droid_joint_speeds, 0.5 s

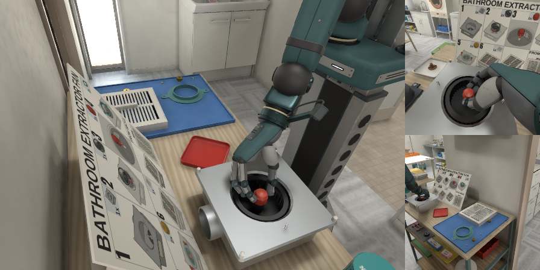R joints -28 42 113 -18 53, 566 316 82, 2 56 -83, 97 -20 -11, 24, tips 14 25 125, 22 65 125, 4 64 124. Torso joints 713. Base. Camera 837 544 496, -38 -67 -64, -89 45 5

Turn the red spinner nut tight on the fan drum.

[-0.08, -0.01, -0.24, 0.41, -1.76, 0.66, 0.002, -0.004, -0.001, 0.000, 0.010, -0.001, 0.000, 0.010, 0.000, 0.000, 0.000, 0.000, 0.000]
